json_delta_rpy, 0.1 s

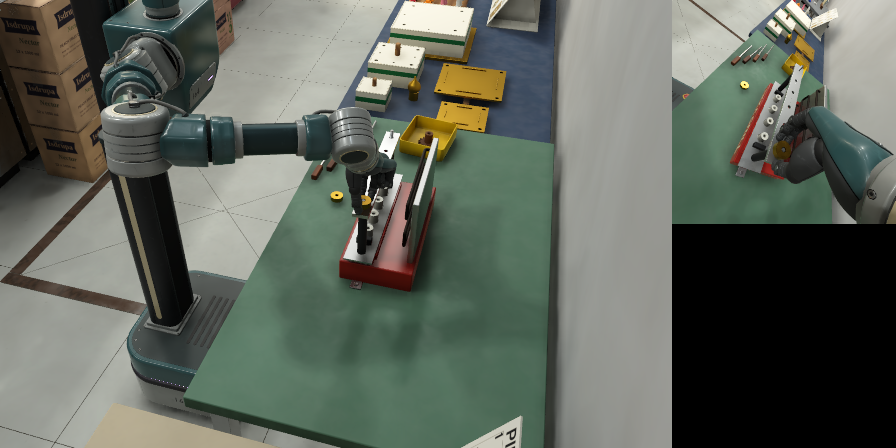R 538 -228 195, 1 -4 -100, 13 99 -4, 30, tips 13 22 125, 24 66 125, 6 68 126, -10 43 56, -22 41 51. Base. Camera 733 -1131 918, -20 74 -65, 96 27 1

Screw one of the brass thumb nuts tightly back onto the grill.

{"arm": {"position": {"x": 0.3, "y": -0.1, "z": 0.2}, "rotation": {"roll": -0.1, "pitch": 0.5, "yaw": 12.6}, "grip": 0.42, "thumb": {"thumb_x": 0.9, "thumb_y": 0.8, "thumb_z": 0.0}, "ring": {"ring_x": 0.0, "ring_y": -1.3, "ring_z": 4.2}, "little": {"little_x": -0.1, "little_y": -0.2, "little_z": 2.2}}}
